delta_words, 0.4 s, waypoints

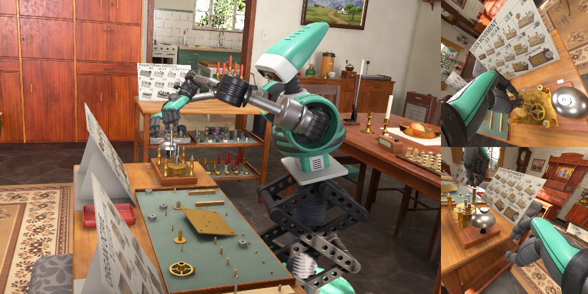R -228 499 1862, 12 85 -51, -63 -33 -70, 36, tips 15 21 124, 24 72 125, 7 72 126, -10 41 66, -21 40 59. L -162 411 1642, 8 99 -12, 77 2 64, 0, tips 15 -36 125, 16 -57 126, 6 -44 66, -10 -42 59, -21 -40 53. Base. Camera 595, 2 27 96, 100 -8 0

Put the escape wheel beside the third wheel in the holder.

R up 1 close 1t500500500l499500499 L down 9 away 1 tipaway 0t500493498i501507498m500500500r500500500l500500501 B500500500
